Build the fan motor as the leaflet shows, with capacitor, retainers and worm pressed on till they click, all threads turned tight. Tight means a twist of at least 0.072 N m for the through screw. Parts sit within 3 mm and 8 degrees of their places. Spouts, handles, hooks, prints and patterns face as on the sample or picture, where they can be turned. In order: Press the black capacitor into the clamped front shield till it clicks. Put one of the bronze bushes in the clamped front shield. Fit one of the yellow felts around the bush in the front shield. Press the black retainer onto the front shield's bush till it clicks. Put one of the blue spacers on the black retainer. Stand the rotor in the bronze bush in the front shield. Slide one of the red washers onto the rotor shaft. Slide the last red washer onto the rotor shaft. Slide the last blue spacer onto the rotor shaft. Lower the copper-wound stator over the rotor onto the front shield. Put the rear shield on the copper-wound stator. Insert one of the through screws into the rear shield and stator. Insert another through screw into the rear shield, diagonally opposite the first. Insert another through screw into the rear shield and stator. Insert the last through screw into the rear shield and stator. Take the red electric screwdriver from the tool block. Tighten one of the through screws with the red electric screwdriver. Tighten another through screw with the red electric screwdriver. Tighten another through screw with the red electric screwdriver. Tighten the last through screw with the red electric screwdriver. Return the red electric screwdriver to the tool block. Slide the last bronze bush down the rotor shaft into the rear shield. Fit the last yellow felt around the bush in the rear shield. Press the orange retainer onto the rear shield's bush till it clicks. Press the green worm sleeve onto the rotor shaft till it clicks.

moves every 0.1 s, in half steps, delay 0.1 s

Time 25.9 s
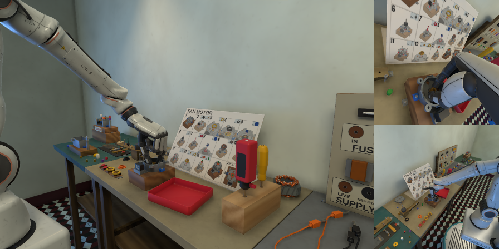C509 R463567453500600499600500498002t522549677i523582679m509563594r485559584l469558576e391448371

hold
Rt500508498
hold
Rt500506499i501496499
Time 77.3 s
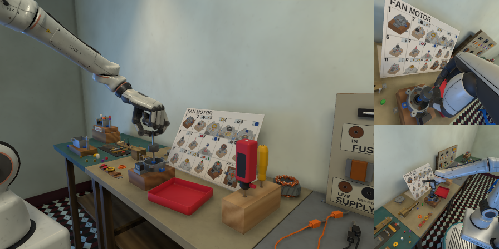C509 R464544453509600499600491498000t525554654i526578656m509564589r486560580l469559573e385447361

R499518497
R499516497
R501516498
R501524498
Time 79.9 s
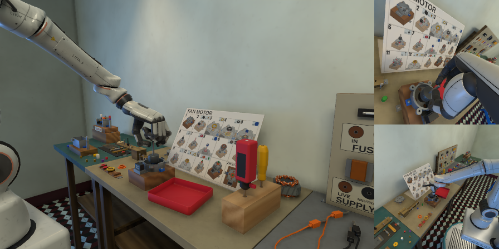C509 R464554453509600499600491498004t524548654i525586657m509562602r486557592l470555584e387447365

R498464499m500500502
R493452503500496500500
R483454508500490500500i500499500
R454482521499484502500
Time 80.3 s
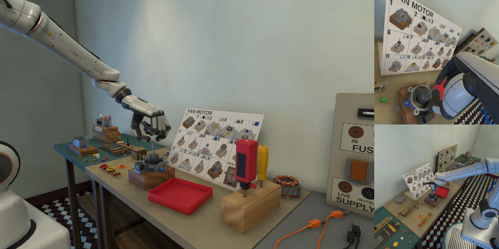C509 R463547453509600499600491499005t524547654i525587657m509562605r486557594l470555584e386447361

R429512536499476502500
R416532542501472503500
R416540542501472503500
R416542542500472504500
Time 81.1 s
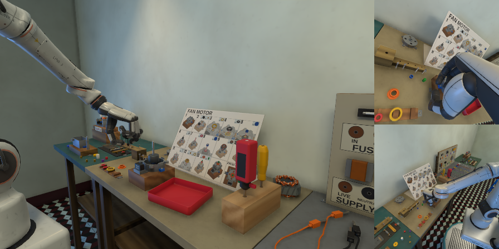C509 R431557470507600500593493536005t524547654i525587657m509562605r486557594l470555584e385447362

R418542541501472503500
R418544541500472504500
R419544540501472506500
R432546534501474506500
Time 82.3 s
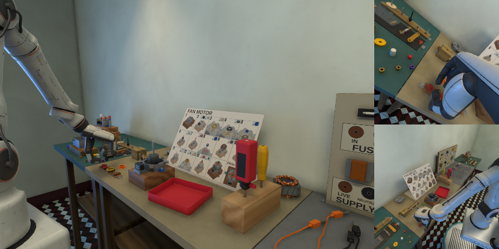C509 R401580486503600501573497569005t524547654i525587657m509562605r486557594l470555584e383450380

R499508506
R497518512
R498524508
R499520502
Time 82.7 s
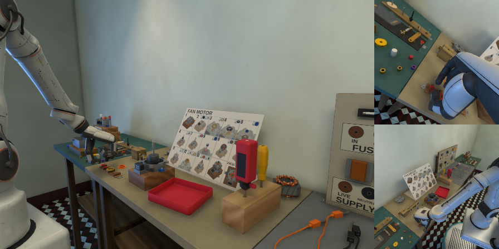C509 R400582487503600501573497569005t524547654i525587657m509562605r486557594l470555584e383450383

R501510498
hold
hold
hold
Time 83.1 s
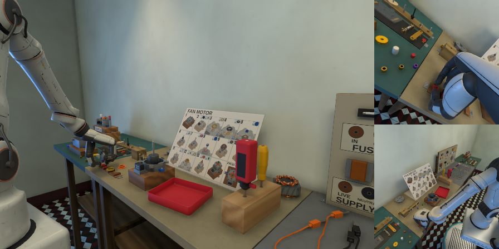C509 R400585488503600502573497569005t524547654i525586657m509562605r486557594l470555584e383451385

Rt500502500i500497500
Rt500505500i500495500
Ri500495500
Ri501495500
Rt500499500i500498499
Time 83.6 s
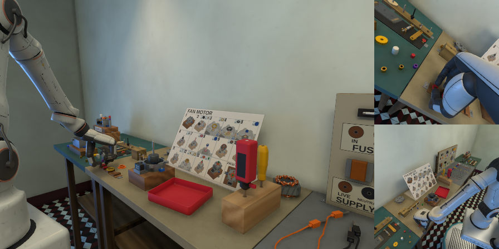C509 R400585488503600502573497569001t524550655i525583657m509562605r486557594l470555584e383451385

Rt501501499i501497498m500500497r499500497l500501498
Rm500499495r500500496l501500496
Rt500504499i500497499r500500496l501501496
Rt500503499i500498500m500500495r500500496l501501496
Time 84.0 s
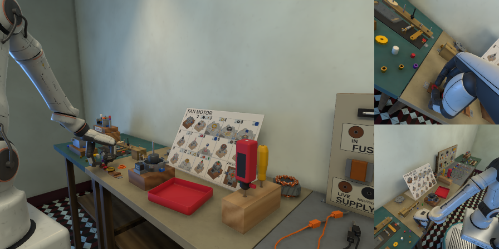C509 R400585488503600502573497569000t525550655i526582656m509561601r486557591l470556581e383451385

Rr500501496l500501497
Rm500501497
R501498498i500498499
R502486497
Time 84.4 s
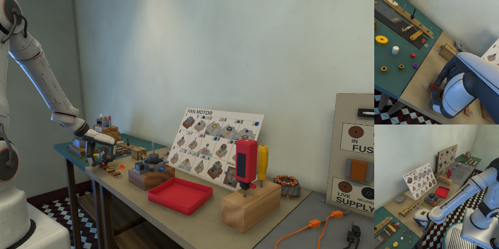C509 R400585488503600502573497569000t524550655i526582657m509562597r486558586l470557578e383451385

R506470494500502500500
R521454489500508500500
R539448479500512500500
R558444467500514500500
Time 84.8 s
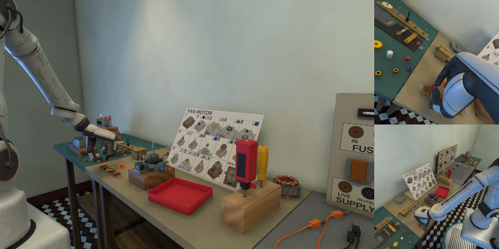C509 R403578486503600502575497566000t524550655i526582657m509562597r486558586l470557578e383450381

R572446459500516500500
R577450458500518500500
R577452458498518499500
R578452456498518499500
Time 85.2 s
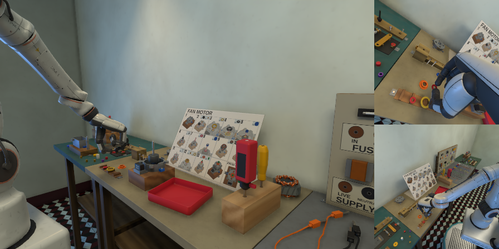C509 R418566478503600502583497556000t524550655i526582657m509562597r486558586l470557578e385448368

R580452458498518499500
R581452456498518499500r499501499
R577454458499518497500t500503498i500497498m500501499r499501498l500500499
R580452458499518497500m500501498l500501499
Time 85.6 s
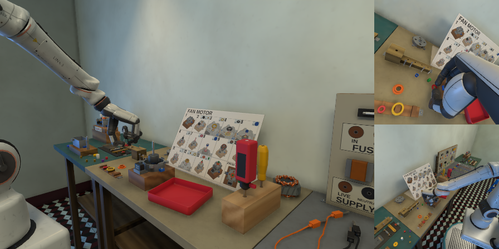C509 R435556468502600501590498544000t524550655i526582657m509562597r486558586l470557578e385447359

R579452459498516499500t500503499r500501498l500501499
R577454458498518499500
R576456460499518497500l501500499
R572468459498516496500m500500499
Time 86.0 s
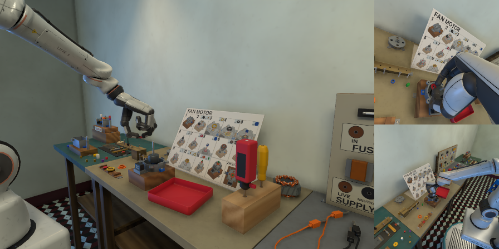C509 R452546459502600501595498532000t524551654i526581657m509563595r486559584l469558577e383447354

R560484467498512496500
R539508479499510497500
R520524491498506499500
R507522497
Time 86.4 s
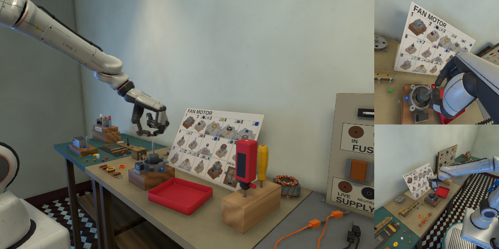C509 R463545453502600501597498524000t524551654i526581657m509563594r486559584l469558576e382447354

R501512498t501502499i501498499m500500501l500500501
Rm500500502r500500501
Ri500498499l501499501
Rr500500501l501499501
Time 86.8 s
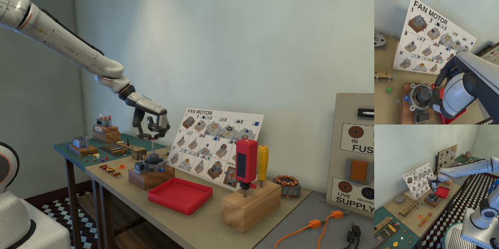C509 R463547453503600500597497524000t525551654i526581657m509563595r486559584l469558577e383447356

hold
hold
R500500496
R500500493
R500502493
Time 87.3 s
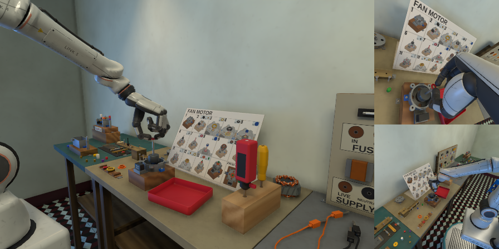C509 R463547452503600500597497524000t525551654i526581657m509563596r486559585l470557577e383447356

R500502493
R500504496
R501508498
R501520498
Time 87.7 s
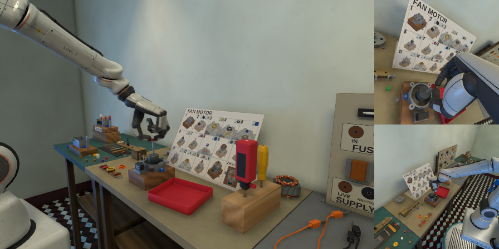C509 R463548451503600500597497524000t525551654i526581657m509563596r486559585l470557577e382447355

R499530497
R498538499m500500501r500500501
R500536500i500499500
R501536498
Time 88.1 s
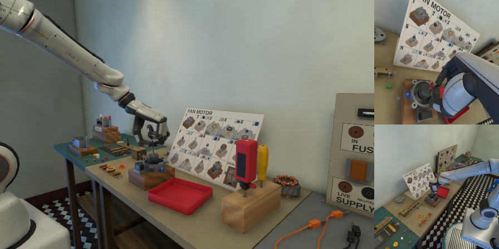C509 R463555451503600500597497524000t525553653i526580656m509563596r486559586l470557577e384447357

R499534497
R498526499i500498500
R500514500
hold
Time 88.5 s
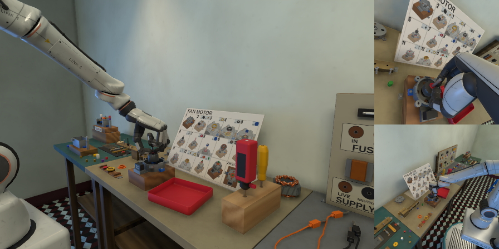C509 R463561451503600500597497524000t525553653i526579656m510563596r486559586l470557578e386447361

Rt499501500
hold
Rt500501500
hold
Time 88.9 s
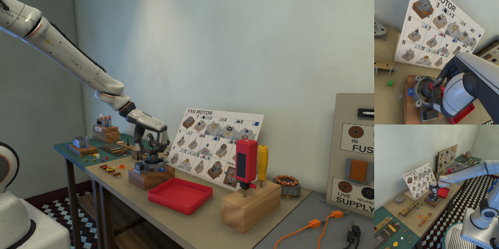C509 R463562451503600500597497524000t524554653i526578656m510563596r486559586l470557578e386447361

Rt500499501i500501500m499499502r500499502l501500502
Rt500496501i500504500m499498505r500498504l501499505
Rt500494501i499507500m500498506r500497505l500499506
Rm500499505r500498504l500499505
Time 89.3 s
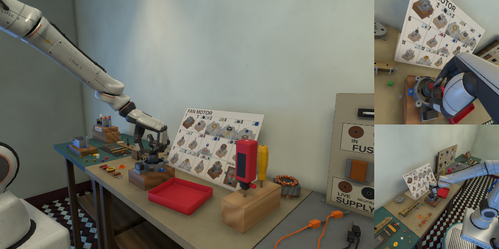C509 R463562451503600500597497524000t524552654i526581656m509561600r486557589l470556581e386447361

Rm500500503r500500503
Rm500501502
Rm500501502r500501502
Rm500501502
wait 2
R500480500t500499500i500501500
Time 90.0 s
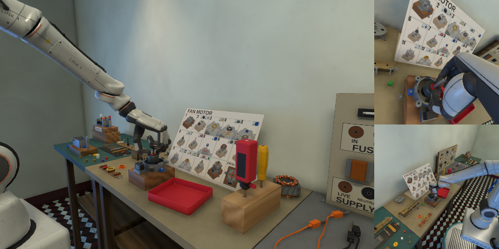C509 R463562451503600500597497524004t524548655i525586656m509561605r486557594l470555585e386447361

R500460500
R499452497
R499452497
R497446501500498500500
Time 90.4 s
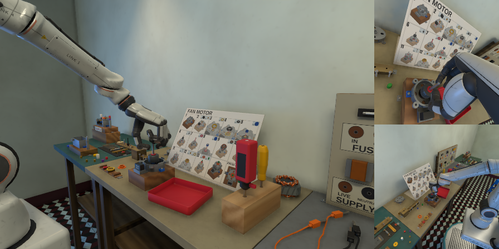C509 R463555451503600500597497524006t524547654i525587656m509562606r486557594l470555585e384447358

R490446505500496500500
R458472519500490500500
R425508534499482502500
R411534542500478500500
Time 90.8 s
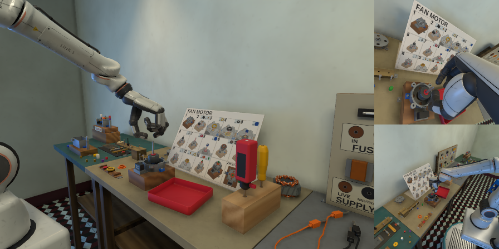C509 R459546453503600500596497528006t524547654i525587656m509562606r486557594l470555585e382447353

R408546542500478500500
R407552541501478503500
R407552541501476503500
R408550540501476503500
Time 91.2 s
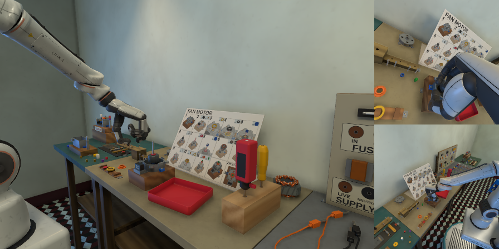C509 R440554463504600500590496543006t524547655i525587656m509562606r486557594l470555585e383447354

R408550540501476503500
R410550539501478503500
R412552540502478504500
R420554535502480504500
